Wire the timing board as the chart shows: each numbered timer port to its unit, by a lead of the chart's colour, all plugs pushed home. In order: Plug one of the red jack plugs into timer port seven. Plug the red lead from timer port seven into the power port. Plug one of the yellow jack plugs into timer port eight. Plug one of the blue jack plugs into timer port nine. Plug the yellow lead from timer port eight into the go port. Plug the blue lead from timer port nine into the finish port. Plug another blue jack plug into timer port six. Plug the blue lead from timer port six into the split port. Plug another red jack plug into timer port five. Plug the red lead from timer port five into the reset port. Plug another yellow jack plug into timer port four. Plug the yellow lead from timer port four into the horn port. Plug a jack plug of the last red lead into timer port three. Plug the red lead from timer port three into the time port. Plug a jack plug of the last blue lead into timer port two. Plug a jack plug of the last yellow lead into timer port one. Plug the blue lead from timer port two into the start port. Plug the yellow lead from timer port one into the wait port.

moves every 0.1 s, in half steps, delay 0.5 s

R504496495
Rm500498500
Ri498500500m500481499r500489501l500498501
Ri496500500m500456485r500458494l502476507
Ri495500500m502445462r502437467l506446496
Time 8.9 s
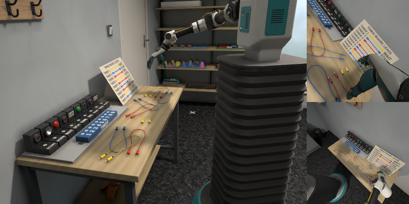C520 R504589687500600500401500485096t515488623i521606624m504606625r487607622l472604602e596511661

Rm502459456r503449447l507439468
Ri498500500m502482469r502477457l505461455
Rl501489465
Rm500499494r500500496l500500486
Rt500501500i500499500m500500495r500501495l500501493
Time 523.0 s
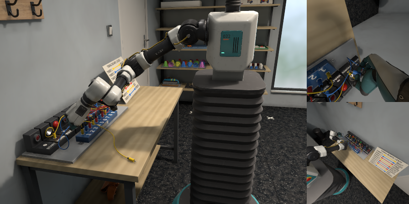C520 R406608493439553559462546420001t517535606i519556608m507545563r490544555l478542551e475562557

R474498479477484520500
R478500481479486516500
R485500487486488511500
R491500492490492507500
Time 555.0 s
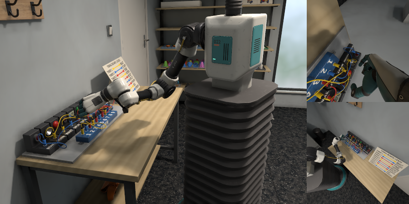C520 R419605514436555553443511419040t515509615i515584617m506544574r490540566l479539559e515592564

hold
hold
hold
R500498497
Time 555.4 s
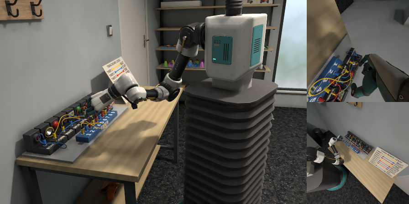C520 R427603512438558553443514419039t515510616i515584617m506544574r490540566l479539559e519595561

R502498496
R502498496
hold
hold
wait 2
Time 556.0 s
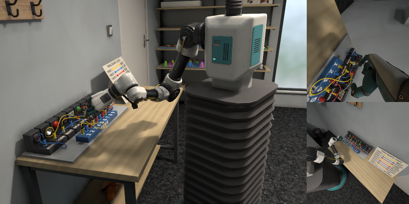C520 R427603512438558553443514419039t515510616i515584617m506544574r490540566l479539559e518595561

hold
hold
hold
hold
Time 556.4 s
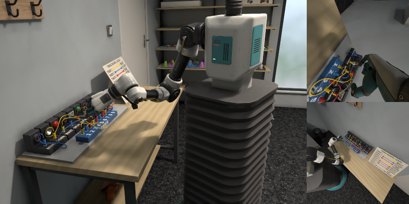C520 R427603511438558553443514419039t515510616i515584617m506544574r490540566l479539559e519595561

hold
hold
hold
hold
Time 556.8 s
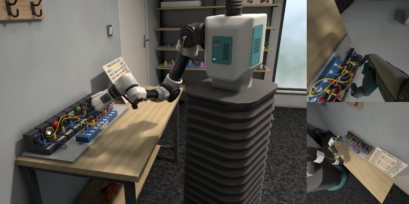C520 R427603511438558553443514419039t515510616i515584617m506544574r490540566l479539559e519595561

hold
hold
hold
hold
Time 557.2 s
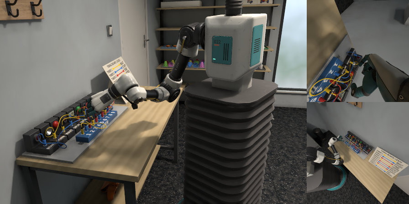C520 R427603511438558553443514419039t515510616i515584617m506544574r490540566l479539559e519595561

done
